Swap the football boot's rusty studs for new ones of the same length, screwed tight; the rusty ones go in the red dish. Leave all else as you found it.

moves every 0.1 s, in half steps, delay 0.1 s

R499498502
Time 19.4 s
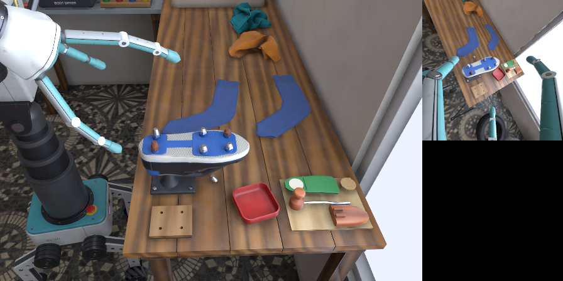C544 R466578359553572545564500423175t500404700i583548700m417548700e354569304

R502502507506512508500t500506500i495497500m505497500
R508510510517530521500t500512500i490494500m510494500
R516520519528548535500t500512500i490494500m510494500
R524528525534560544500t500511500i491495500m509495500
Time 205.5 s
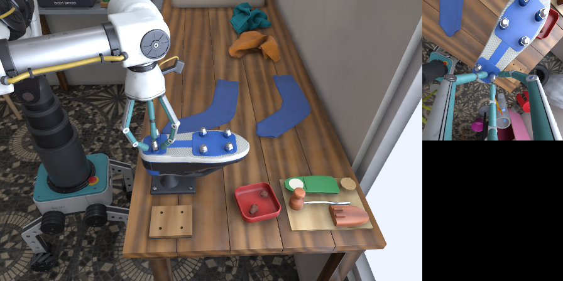C544 R468633385500600500524500403030t500479699i519511699m481510699e392559339

R498504501500362500500
R498508501500360500500
R499508502500368500500t500502500i498499500m503499500
R499506504498408499500t500504500i496498500m504498500
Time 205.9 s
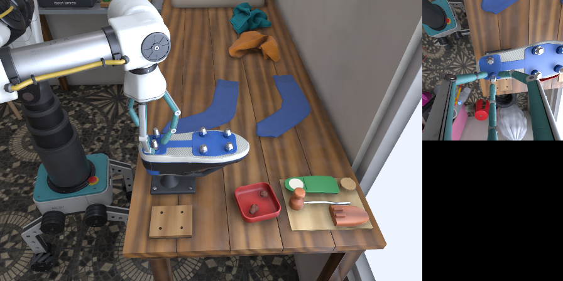C544 R468634385500600500591500459029t500479699i519511699m482510700e392563338

R499502504498452499500t500504500m504498500
Rt500504500i496498500m504497500
R498496501500506500500t500504500i496498500m504498500
R498496501500546500500t500504500i496498500m503498500
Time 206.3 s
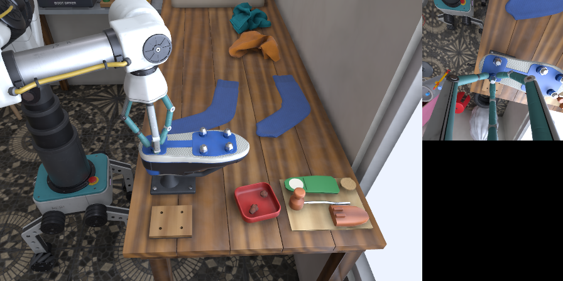C544 R468635385500600500598500478018t500485699i513508699m487507700e393564338

R498496501500590500500t500502499i496498499m505498498
R499496504500622500500t500507497i489494496m512493495
R499498504500634500500t500514495i481490492m519488492
R497496503500638500500t500516494i479489490m521486490
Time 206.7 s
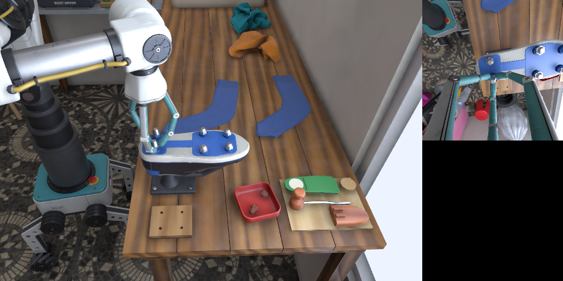C544 R468635385500600500568500427012t500487698i511506699m489507699e392562338

R498496501500638500500t500516494i478489490m522485489
R498496501501640498500
R498496501501640498500t500516494i477488489m523485489
R497496503500640500500
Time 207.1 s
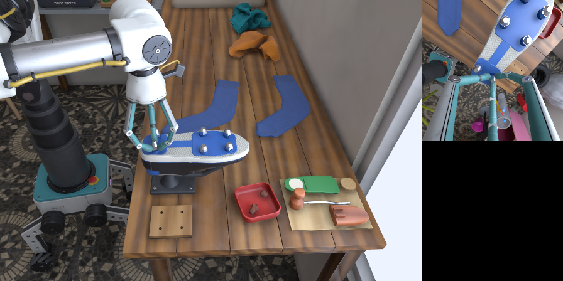C544 R468635385500600500503500400011t500488698i511506699m490507699e392559339

R499496504500640500500i476489489m522485489
R499496504500638500500
R497496503500638500500
R497496503500638500500
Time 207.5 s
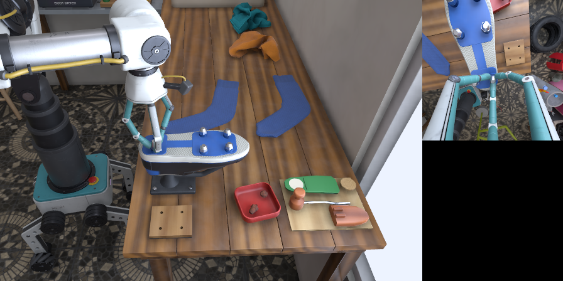C544 R468635385500600500430500429011t500488698i511506699m490507699e391555340

R498496501500640500500
R498496501500640500500
R497494503500640500500
R497496503500640500500
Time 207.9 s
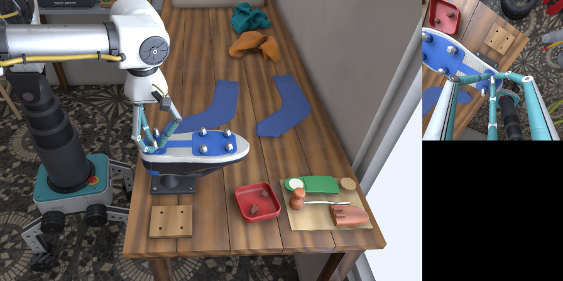C544 R468635385500600500400500502011t500488698i511506698m490506699e391548342

R497494503500640500500
R497494503498640499500
R497494503500638500500
R497494503500638500500
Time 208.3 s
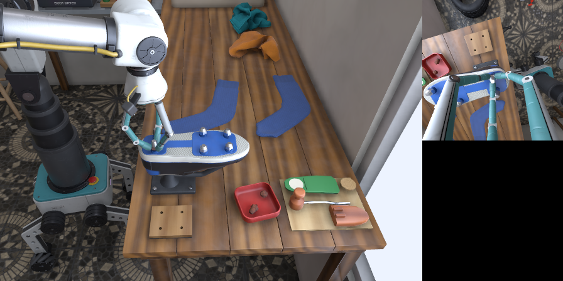C544 R468635385500600500433500575011t500488698i511506698m490506699e391539346

R498496501500638500500
R497494503500640500500
R497494503500640500500
R497494503500640500500
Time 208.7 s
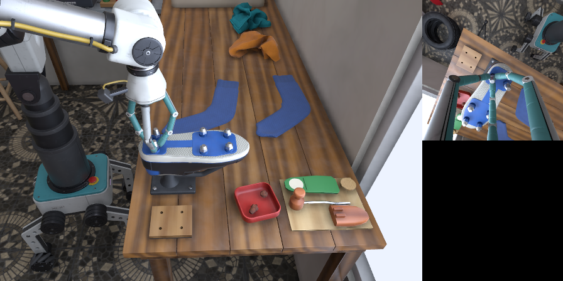C544 R468635385500600500518500598011t500488698i510506698m489506699e392526354

R498494501500632500500e509452542
R498494501500594500500
hold
R498494501501518498500
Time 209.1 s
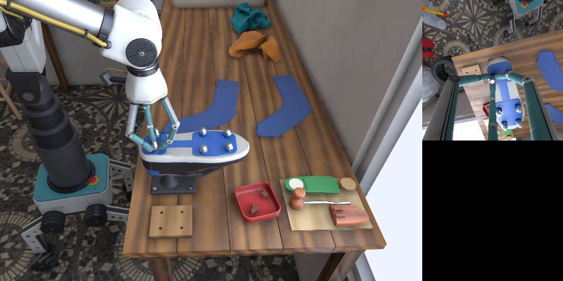C544 R468635385500600500571500571011t500488698i510506698m489506699e393519360

hold
hold
hold
Rt500508497i488494495m512492495
R497494503498490499500t500501500i499500500m500500501
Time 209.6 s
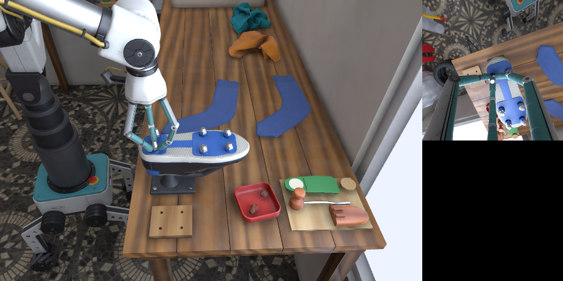C544 R468635385500600500572500569011t500488698i510506698m489506699e392519360

R497492503498452499500t500499500i501500500m499500500
R497488503500410500500t500499500i501501500m499501500
R498486501500380500500t500498500i502501500m499501499
R498486501500366500500t500498500i503501500m499501500
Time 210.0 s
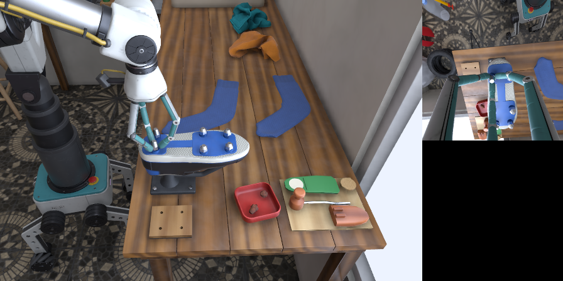C544 R468634385500600500538500593016t500485698i512507699m487507699e391524356

R498490501498362499500t500494500i505503500m495503500
R498494501498362501500i505503500m495503500
R499496502498362499500t500496501m496503500
R499498502500362500500i502501501
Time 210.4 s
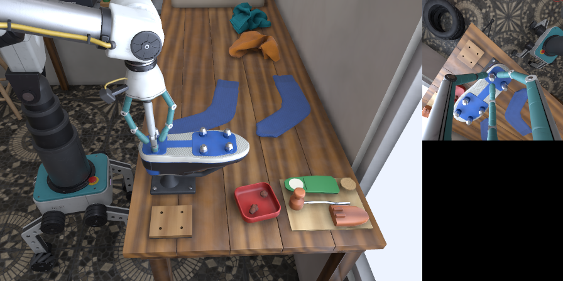C544 R468633385500600500459500591028t500479699i518510699m482510699e390534348

R498498501500362500500
R498498501500360500500
R498498501498360499500
R498498501498360499500
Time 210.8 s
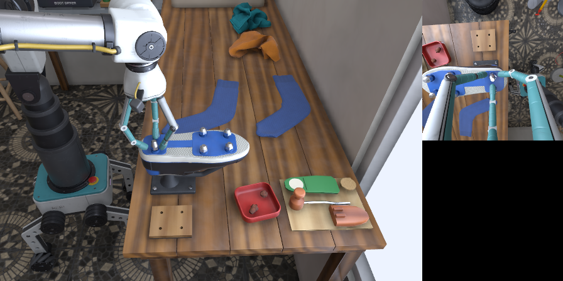C544 R468633385500600500406500533030t500478699i519511700m482511699e390544343

R497496503498362499500
R497498503500362500500
R499498502500362500500
R499498502500360500500
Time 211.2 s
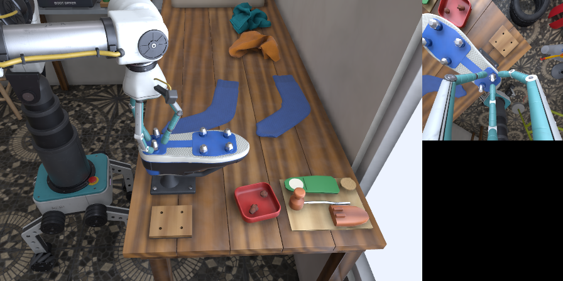C544 R468633385500600500411500454030t500478699i519511700m482511699e391552341

R499498502498360499500
R497496503498360499500
R497496503500362500500
R497496503500362500500
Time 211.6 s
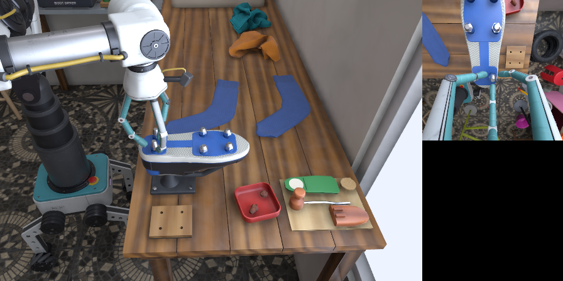C544 R468633385500600500472500404030t500478699i519511700m482511699e391558339

R497498503500362500500
R498498501500360500500
R499502502500360500500
R499504502498360499500
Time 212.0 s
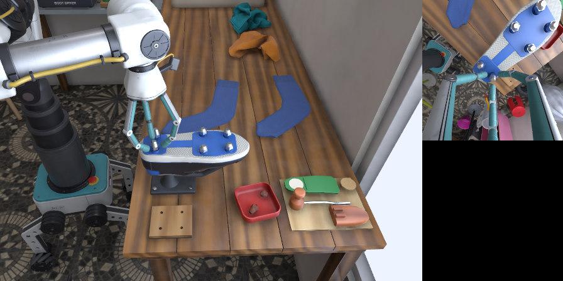C544 R468633385500600500542500409030t500478699i519511700m482511699e392561338

R499506504498360499500
R497508503500368500500t500503500i497499500m502499500
R497506503500408500500t500505500i495497500m504498500
R498502501500452500500t500505500i495497500m504498500
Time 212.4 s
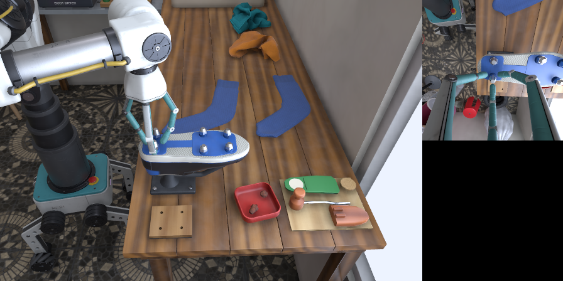C544 R468634385500600500594500466027t500480699i517510700m483510699e392564338

Rt500505500i495497500m504498500
R498498501500506500500t500504500m504498500
R499496502500548500500t500501500i498499499m501499500
R499496502500590500500t500506498i491495496m507495497
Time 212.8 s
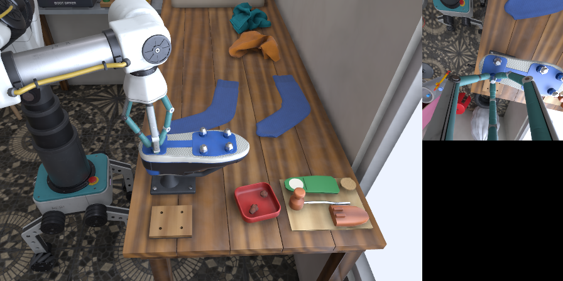C544 R468635385500600500597500475016t500486699i512507700m487508699e392564338

R499496502500620500500t500511495i484491493m514491494
R498496501500634500500t500514495i481490492m517490493
R498496501500638500500
R498496501500640500500i482491493
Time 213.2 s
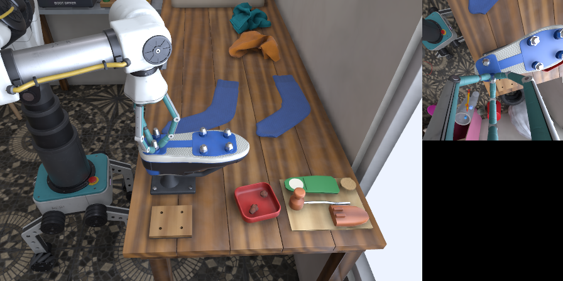C544 R468635385500600500559500420012t500488698i511505699m489507698e392563338

R497496503500640500500i480491492m516490493
R497496503500640500500t500515495i477489491m518488492
R497496503500638500500t500513495i480491492m516489493e497484503
R498496501500638500500t500515495i477489491m518488492
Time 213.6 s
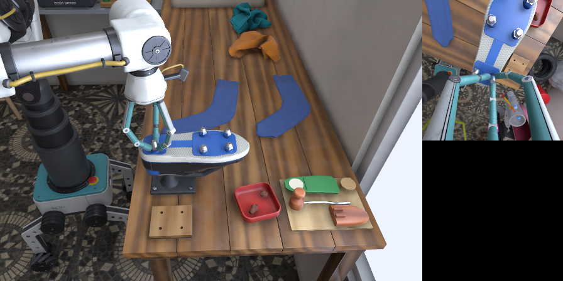C544 R468635385500600500472500404012t500488698i511505699m489507698e392558339

R497496503500640500500t500517494i475488489m521487490
R497496503500640500500t500512496i481491493m515490494
R497496503500640500500t500513495i480491492m516490493
R497496503500638500500t500515494i478489490m519488491
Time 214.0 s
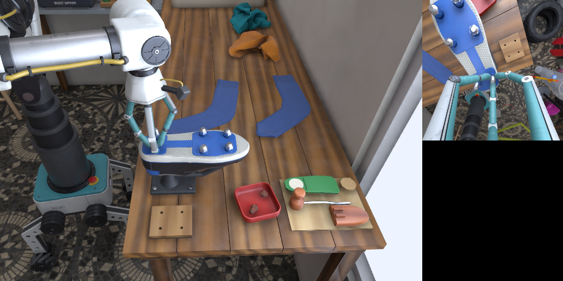C544 R468635385500600500416500446012t500488698i511505699m489507698e391555340

R497496503500640500500t500517494i475488489m521487490
R497494503500640500500t500518493i474487488m522486489
R497494503500640500500
R497494503500638500500t500515495i478490490m518488492
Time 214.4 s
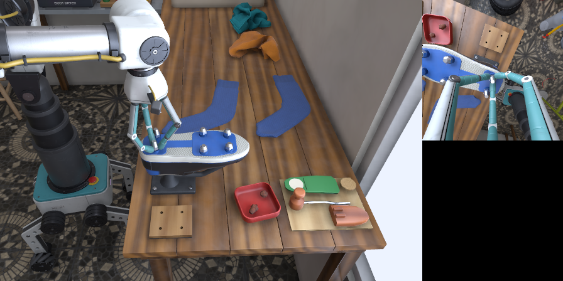C544 R468635385500600500403500524011t500488698i511505699m489507698e391549342

R497494503500638500500t500517494i475488489m521487491
R497494503500640500500t500515495i478490491m519489492
R497496503500640500500t500513495i480491492m516490493
R499496504500640500500t500512496i482492493m515491494
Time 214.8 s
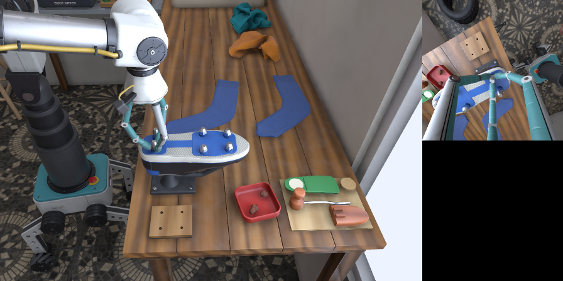C544 R468635385500600500460500592012t500488698i511505699m489506699e391538347

R499494504500638500500
R499494504500638500500
R498496501498640499500t500514495i480491492m517490493
R498496501499632498500
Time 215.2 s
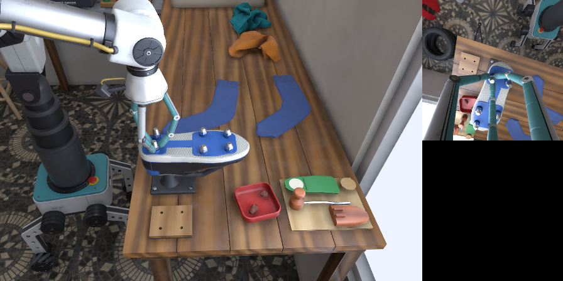C544 R468635385500600500529500596012t500487699i511505699m489506699e391530351

R499494502501594498500
R498494501501550498500t500512496i482492492m516491493
hold
hold
